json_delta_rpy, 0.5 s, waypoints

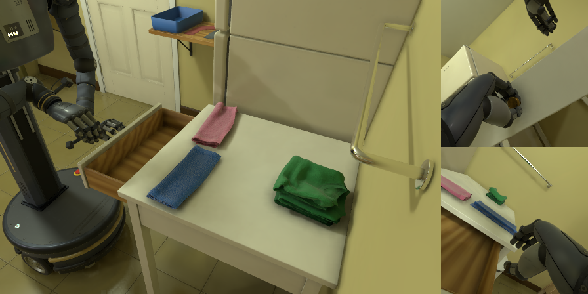R 449 -132 876, 50 -3 -87, 86 -7 50, 35, tips 14 22 124, 21 72 126, 4 72 125, -13 72 122, -27 74 109. L 377 60 713, 96 -7 -28, -28 3 -96, 9, tips 15 -37 123, 22 -61 125, 4 -61 125, -12 -56 122, -28 -58 109. Base. Camera 1050 -683 1422, -27 74 -61, 93 36 4

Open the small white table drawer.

{"right": {"position": {"x": -0.9, "y": 0.6, "z": 0.8}, "rotation": {"roll": 0.0, "pitch": -0.1, "yaw": 0.0}, "thumb": {"thumb_x": 0.2, "thumb_y": 0.4, "thumb_z": 0.0}, "index": {"index_x": -0.1, "index_y": -0.7, "index_z": 0.0}, "middle": {"middle_x": 0.0, "middle_y": 0.1, "middle_z": 0.0}, "ring": {"ring_x": 0.0, "ring_y": -0.4, "ring_z": 0.0}, "little": {"little_x": -0.1, "little_y": -0.6, "little_z": 0.0}}, "left": {"position": {"x": -24.0, "y": 0.4, "z": -0.2}, "rotation": {"roll": 0.2, "pitch": 1.2, "yaw": -0.5}, "grip": 0.01, "thumb": {"thumb_x": 3.7, "thumb_y": -30.4, "thumb_z": -16.1}, "index": {"index_x": -1.8, "index_y": 19.7, "index_z": -7.7}, "middle": {"middle_x": 0.9, "middle_y": 8.8, "middle_z": -3.7}, "ring": {"ring_x": 0.0, "ring_y": -0.9, "ring_z": 0.0}, "little": {"little_x": 0.1, "little_y": -0.9, "little_z": 0.0}}}
